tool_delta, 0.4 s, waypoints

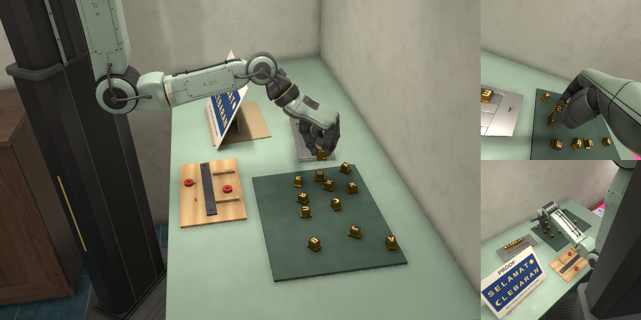R 153 667 999, 7 100 -2, 94 -7 -34, 5, tips 19 39 149, 21 72 150, 8 54 76, -14 52 68. Base. Camera 757, -5 56 83, 100 8 0

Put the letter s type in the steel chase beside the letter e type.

R593485501498503477495t501510497i501491498m500499500r500500500 B500500500
